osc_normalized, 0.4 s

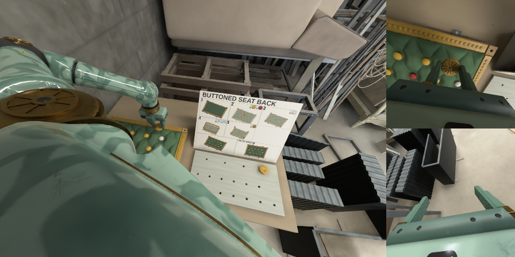R 77 -500 655, 64 -37 -68, -65 -74 -21, 110. L 253 440 959, 1 -1 -100, 52 -86 1, 42. Base. Head 43 54. Camera 86 50 1478, 43 40 -81, 68 -73 0

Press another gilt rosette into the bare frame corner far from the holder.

[0.000, 0.000, 0.000, 0.000, 0.000, 0.000, -1.00, -0.206, 0.566, 0.002, 0.000, 0.000, 0.000, 0.41, 0.000, 0.000, 0.000, 0.000, 0.000]
